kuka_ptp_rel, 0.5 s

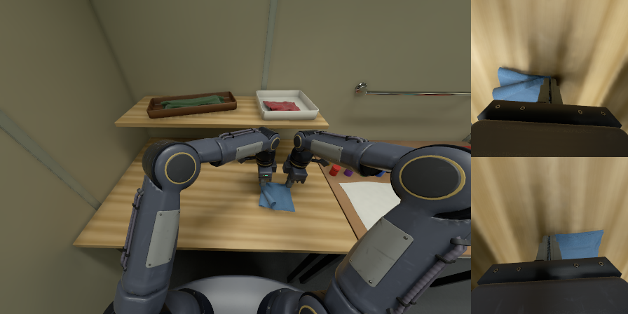R joints -5 23 -2 94 -18 65 -76, 469 -225 22, -1 5 -100, -100 5 1, 3. L joints -34 53 9 67 -20 73 -44, 475 -118 23, -2 -7 -100, 100 -6 -1, 2. Torso joints 309. Base. Head 0 42. Camera 56 -1 550, 74 0 -67, 0 -100 0

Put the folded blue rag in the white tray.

R: PTP_REL {A1 0.23, A2 0.11, A3 0.01, A4 -0.01, A5 0.10, A6 -0.56, A7 -0.21}
R: GRIP(2.8)
L: PTP_REL {A1 0.05, A2 0.17, A3 -0.13, A4 0.03, A5 -0.25, A6 -0.47, A7 -0.07}
L: GRIP(0.7)
